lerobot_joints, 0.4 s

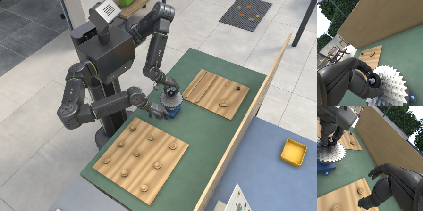R joints 100 47 -91 112 -98 60 -151, 513 -92 212, 0 0 -100, 76 65 0, 60, tips 12 3 105, 20 76 105, 5 76 105, -8 34 55, -18 33 50. L joints 141 6 -136 120 102 -71 144, 439 97 177, 1 2 -100, -60 -80 -2, 36, tips 13 -14 105, 20 -63 105, 5 -63 106, -8 -34 55, -18 -33 50. Torso joints 716. Base. Camera 1067 -626 1259, -45 44 -78, 74 67 -4
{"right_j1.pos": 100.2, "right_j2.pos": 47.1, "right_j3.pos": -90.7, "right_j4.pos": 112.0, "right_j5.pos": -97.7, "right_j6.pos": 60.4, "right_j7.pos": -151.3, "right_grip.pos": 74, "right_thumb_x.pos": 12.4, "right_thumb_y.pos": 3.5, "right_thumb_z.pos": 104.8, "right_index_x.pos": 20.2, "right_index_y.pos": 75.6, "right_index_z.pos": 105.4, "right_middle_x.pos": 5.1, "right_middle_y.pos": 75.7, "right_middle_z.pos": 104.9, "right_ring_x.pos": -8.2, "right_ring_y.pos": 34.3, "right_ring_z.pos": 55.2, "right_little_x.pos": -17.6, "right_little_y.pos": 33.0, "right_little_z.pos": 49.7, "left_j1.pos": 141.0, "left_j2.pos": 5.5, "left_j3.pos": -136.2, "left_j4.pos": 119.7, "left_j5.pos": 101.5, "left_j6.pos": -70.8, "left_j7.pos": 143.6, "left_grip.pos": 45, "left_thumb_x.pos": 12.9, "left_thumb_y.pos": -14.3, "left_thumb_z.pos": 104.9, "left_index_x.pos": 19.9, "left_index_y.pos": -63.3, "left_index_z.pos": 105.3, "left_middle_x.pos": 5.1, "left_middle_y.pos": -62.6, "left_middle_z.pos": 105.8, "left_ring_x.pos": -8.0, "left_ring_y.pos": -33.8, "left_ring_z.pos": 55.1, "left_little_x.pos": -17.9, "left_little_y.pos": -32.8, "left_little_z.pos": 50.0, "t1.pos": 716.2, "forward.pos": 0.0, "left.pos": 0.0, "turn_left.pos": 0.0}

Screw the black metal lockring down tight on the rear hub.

{"right_j1.pos": 100.1, "right_j2.pos": 47.1, "right_j3.pos": -90.7, "right_j4.pos": 112.0, "right_j5.pos": -97.8, "right_j6.pos": 60.3, "right_j7.pos": -151.3, "right_grip.pos": 74, "right_thumb_x.pos": 12.8, "right_thumb_y.pos": 4.0, "right_thumb_z.pos": 104.8, "right_index_x.pos": 20.1, "right_index_y.pos": 75.8, "right_index_z.pos": 105.4, "right_middle_x.pos": 5.1, "right_middle_y.pos": 75.9, "right_middle_z.pos": 104.9, "right_ring_x.pos": -8.2, "right_ring_y.pos": 34.4, "right_ring_z.pos": 54.7, "right_little_x.pos": -18.2, "right_little_y.pos": 33.4, "right_little_z.pos": 49.3, "left_j1.pos": 136.1, "left_j2.pos": 32.4, "left_j3.pos": -133.0, "left_j4.pos": 134.9, "left_j5.pos": 64.3, "left_j6.pos": -55.2, "left_j7.pos": 103.0, "left_grip.pos": 24, "left_thumb_x.pos": 13.0, "left_thumb_y.pos": -26.7, "left_thumb_z.pos": 102.8, "left_index_x.pos": 19.0, "left_index_y.pos": -57.9, "left_index_z.pos": 104.3, "left_middle_x.pos": 5.1, "left_middle_y.pos": -56.9, "left_middle_z.pos": 103.7, "left_ring_x.pos": -8.0, "left_ring_y.pos": -33.8, "left_ring_z.pos": 51.7, "left_little_x.pos": -16.9, "left_little_y.pos": -32.9, "left_little_z.pos": 48.0, "t1.pos": 716.9, "forward.pos": 0.0, "left.pos": 0.0, "turn_left.pos": 0.0}
